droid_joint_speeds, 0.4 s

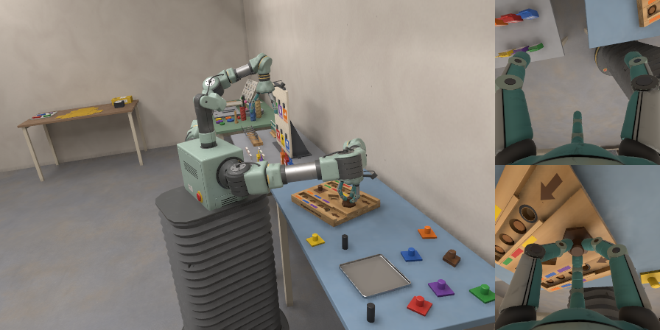R joints 99 43 -106 91 -104 89 -2, 539 -237 893, 0 13 -99, -93 -36 -5, 16, tips 0 -17 146, 14 8 146, -14 8 146. L joints 141 36 -122 69 -103 133 -113, 502 317 1216, 0 0 -100, 0 -100 0, 142, tips 0 82 147, 71 -41 147, -71 -41 147. Torso joints 309. Base. Camera -463 -1268 1648, 42 83 -37, 86 -49 -11

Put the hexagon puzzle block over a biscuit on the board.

[0.04, -0.15, -0.12, 0.02, -0.16, 0.08, 0.15, 0.99, 0.000, 0.000, 0.000, 0.000, 0.000, 0.000, 0.000, 0.000, 0.000, 0.00, 0.00, 0.00, 0.00, 0.00, 0.00, 0.00, 0.00, 0.000, 0.000, 0.000, 0.000, 0.000, 0.000, 0.000, 0.000, 0.000, 0.000, 0.000, 0.000, 0.000]
